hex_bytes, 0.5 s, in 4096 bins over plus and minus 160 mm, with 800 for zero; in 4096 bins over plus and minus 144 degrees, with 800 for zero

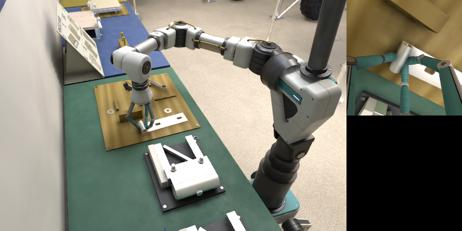R -115 713 731, 1 100 -1, 93 -1 37, 7, tips 0 -22 198, 3 3 198, -3 3 198. Base. Camera 730, 0 66 75, 100 0 0

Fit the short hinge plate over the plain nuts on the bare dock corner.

7DB8016CD8008008009B5800800800800800800800800800800800800
